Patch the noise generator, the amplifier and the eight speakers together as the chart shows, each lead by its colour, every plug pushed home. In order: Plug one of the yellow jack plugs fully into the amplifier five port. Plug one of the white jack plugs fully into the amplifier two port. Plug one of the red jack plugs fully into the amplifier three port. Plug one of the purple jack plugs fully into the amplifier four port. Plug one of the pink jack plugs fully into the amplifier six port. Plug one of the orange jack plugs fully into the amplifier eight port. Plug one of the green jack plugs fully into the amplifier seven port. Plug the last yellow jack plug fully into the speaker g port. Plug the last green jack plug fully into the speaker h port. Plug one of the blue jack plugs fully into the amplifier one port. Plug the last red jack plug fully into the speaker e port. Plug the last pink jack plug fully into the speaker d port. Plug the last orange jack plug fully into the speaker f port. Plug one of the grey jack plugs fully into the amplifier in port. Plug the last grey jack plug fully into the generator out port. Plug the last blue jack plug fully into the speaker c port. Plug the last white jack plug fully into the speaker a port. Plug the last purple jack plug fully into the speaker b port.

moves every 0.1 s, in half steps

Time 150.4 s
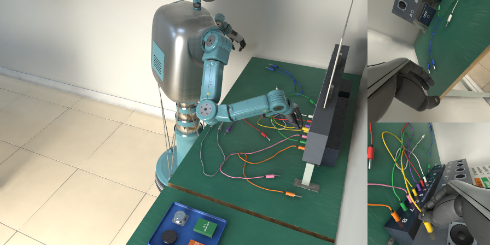C538 R614738540548585477543500590000t519540625i522550626m505548624e518717540 L573745743513594532407500536025t515473624i521434625m504433625e483727757

R500502500t496494499i499510500m499512501
Rt496488500i499515501m499514502
R502500501t496488500i500520500m499517502
Rt496489500i500512499m500509501
Rt499496500i500504499
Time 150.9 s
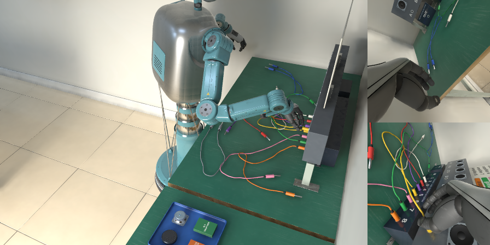C538 R614738540548585477543500590025t515527624i521568626m504566626e518717540 L574745743512594532407500536025t515473624i521434625m504433625e483727757

Rt500499500i500498500
R497494501t501502500i500498500
R490476505
R479458509
R466448517
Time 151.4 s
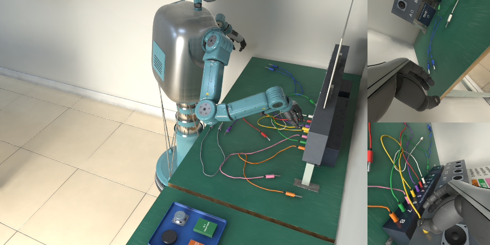C538 R612733541548585477543500590024t515527624i521566625m504566626e516716540 L574745743512594532407500536025t515473624i521434625m504433625e483727757

R460446532501502503500
R468448558502508505500
R491458582505514508500
R531480599509520510500
R565496607510526512500
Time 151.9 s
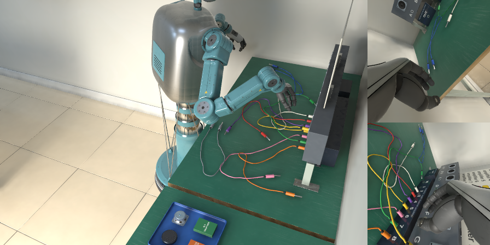C538 R608722557541588476551500586024t515528624i521566625m504566626e518713537 L574745743512594532407500536025t515473624i521434625m504433625e483727757

R581504609512528513500
R581506609513528511500
R579514608515528512500
R575518603514526509500
R562522585512520509500e609436500
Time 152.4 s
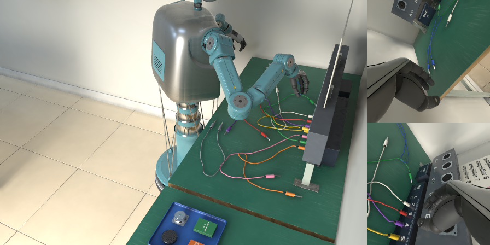C538 R628725586524594477571499570024t515528624i521566625m504566626e551702531 L574745743512594532407500536025t515473624i521434625m504433625e483727757

R551524568511518506500
R548526560511518504500e574494532
R556536568511520504500e569558566
R563546583512520507500e567590595
R568554593514522507500
